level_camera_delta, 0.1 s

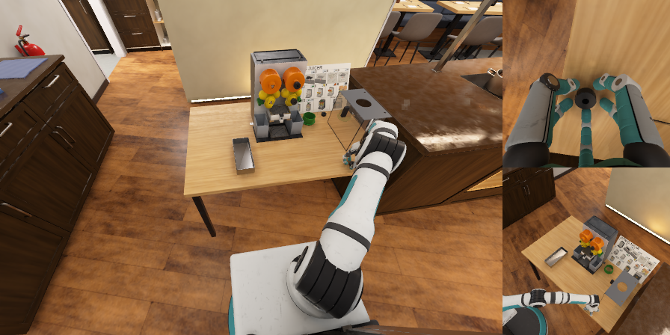R 563 805 666, 0 100 0, 46 0 89, 46, tips 0 -31 147, 30 -9 147, 19 25 146, -18 25 147, -30 -10 147. Base. Head -9 52. Camera 823, 0 78 62, 100 0 0

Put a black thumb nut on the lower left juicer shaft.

R500500500500500500484t500507500i493502500m495494500r504494500l507502500 B500500500
